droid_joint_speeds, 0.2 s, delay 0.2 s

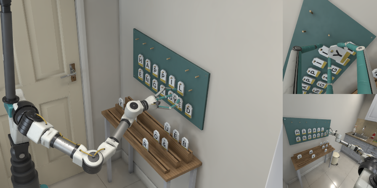R joints 64 56 -51 98 4 -34 -114, 866 -358 432, 100 4 -1, -1 0 -100, 59, tips 0 -35 199, 33 18 200, -32 17 200. Torso joints 257. Base. Camera -220 -1792 1536, 44 73 -52, 86 -51 1

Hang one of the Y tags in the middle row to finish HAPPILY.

[0.23, -0.15, -0.13, -0.36, 0.19, 0.15, -0.18, 0.74, 0.000, 0.000, 0.000, -0.005, 0.000, -0.002, 0.000, 0.000, 0.000, 0.000, 0.000, 0.000, 0.00]
